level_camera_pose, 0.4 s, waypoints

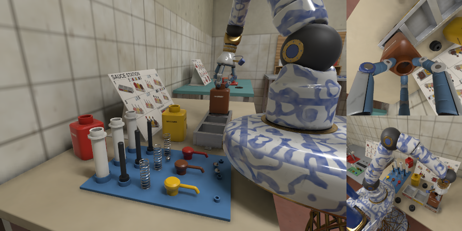R 228 116 911, -19 98 2, -98 -19 2, 40, tips 0 -28 146, 24 13 146, -24 14 146. Base. Camera 314, 0 29 96, 100 2 0
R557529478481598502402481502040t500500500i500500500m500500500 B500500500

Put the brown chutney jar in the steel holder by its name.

R557537478480598502402480502025t500514495i485490493m516491493
